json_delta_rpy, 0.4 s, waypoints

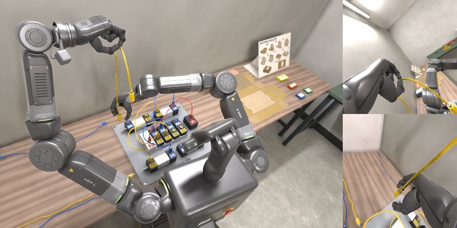R 428 206 1141, -15 19 -97, 78 63 1, 42, tips 15 18 124, 24 75 125, 6 75 125, -10 40 66, -22 39 60. L 389 186 1508, 15 -64 -75, -18 73 -66, 0, tips 18 -39 107, 19 -53 109, 6 -45 63, -10 -43 56, -22 -42 51. Base. Camera -171 291 1863, 56 -32 -76, -39 -92 10

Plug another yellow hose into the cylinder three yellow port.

{"right": {"position": {"x": 5.9, "y": 4.9, "z": -6.0}, "grip": 0.28, "thumb": {"thumb_x": 0.1, "thumb_y": 7.5, "thumb_z": 0.0}, "index": {"index_x": 0.0, "index_y": -7.0, "index_z": 0.0}, "middle": {"middle_x": 0.0, "middle_y": -8.8, "middle_z": 0.0}, "ring": {"ring_x": -0.1, "ring_y": -0.2, "ring_z": 0.2}, "little": {"little_x": 0.7, "little_y": -0.1, "little_z": 0.2}}, "left": {"position": {"x": 0.1, "y": 0.2, "z": 0.0}, "grip": 0.01, "thumb": {"thumb_x": 0.7, "thumb_y": -8.5, "thumb_z": -4.8}, "index": {"index_x": 1.7, "index_y": 9.2, "index_z": -5.9}, "middle": {"middle_x": 0.0, "middle_y": 0.3, "middle_z": 0.6}, "ring": {"ring_x": -0.5, "ring_y": 0.7, "ring_z": 0.6}, "little": {"little_x": 0.4, "little_y": 0.0, "little_z": 0.0}}, "base": {"forward": 0.1, "left": 0.2, "turn_left": 0.0}}
